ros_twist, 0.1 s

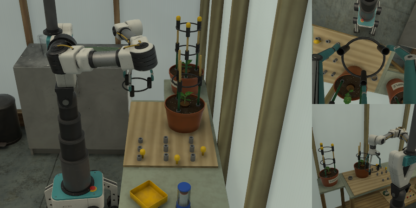R 359 13 1068, 0 0 -100, 37 93 0, 160, tips 0 -87 200, 71 42 200, -77 46 200. Base. Camera 255 -1845 2074, 10 85 -52, 99 -11 0

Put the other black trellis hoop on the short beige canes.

twist: {linear: {x: 0.096, y: -0.012, z: 0.213}, angular: {x: -0.08, y: 0.03, z: -0.18}}
gripper: {position: 0.145}
thumb: {thumb_x: 0.000, thumb_y: 0.000, thumb_z: 0.000}
index: {index_x: 0.000, index_y: 0.000, index_z: 0.000}
middle: {middle_x: 0.000, middle_y: 0.000, middle_z: 0.000}
cmd_vel: {linear: {x: 0.000, y: 0.000}, angular: {z: 0.00}}
